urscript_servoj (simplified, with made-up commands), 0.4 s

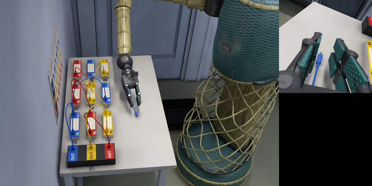R joints 89 61 61 116 -10 -11 80, 668 -122 73, 30 86 -42, 94 -33 0, 26. Torso joints 711. Camera 1385 810 1219, -46 -58 -68, -81 59 4
servoj([1.5450, 1.0733, 1.0672, 2.0266, -0.1827, -0.1981, 1.3998])
rq_move(196)
set_torso([0.711])

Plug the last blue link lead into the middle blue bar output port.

servoj([1.4248, 1.0588, 1.1507, 2.0085, -0.0609, -0.1693, 1.2372])
set_torso([0.715])
